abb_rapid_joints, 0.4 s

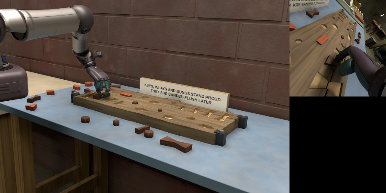R joints -8 85 57 56 88 -94 -40, 620 213 57, 2 -1 -100, 21 -98 1, 11, tips 14 33 124, 23 58 126, 6 59 125, -10 42 56, -22 41 51. Torso joints 812. Base. Camera -226 -942 444, 67 69 -27, 72 -69 3
MoveAbsJ [-8.5,85.4,56.7,55.8,88.0,-93.6,-39.5], vmax, fine, tool0;
g_MoveTo 10.8;
Set_thumb [14.4,32.6,123.8];
Set_index [22.7,58.2,125.5];
Set_middle [6.2,58.6,124.5];
Set_ring [-10.3,42.1,56.3];
Set_little [-21.7,41.4,50.8];
Set_torso [811.8];
Set_base [0.0,0.0,0.0];

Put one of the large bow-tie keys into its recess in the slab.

MoveAbsJ [-7.9,83.7,57.3,57.0,88.8,-94.7,-40.1], vmax, fine, tool0;
g_MoveTo 22.1;
Set_thumb [14.3,27.5,124.0];
Set_index [22.7,63.7,125.7];
Set_middle [6.1,63.6,124.8];
Set_ring [-10.1,41.9,56.5];
Set_little [-21.3,41.3,50.7];
Set_base [0.1,0.0,0.0];
